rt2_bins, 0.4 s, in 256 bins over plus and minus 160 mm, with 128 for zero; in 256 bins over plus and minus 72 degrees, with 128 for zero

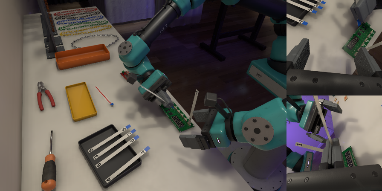R 702 -3 99, -23 95 -21, 73 2 -69, 0. L 668 101 87, 56 -61 -56, -74 -67 -1, 94. Camera 912 395 517, -23 -72 -66, -95 30 1

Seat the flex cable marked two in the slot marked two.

0 98 122 111 123 85 138 255 116 114 110 131 130 85 0
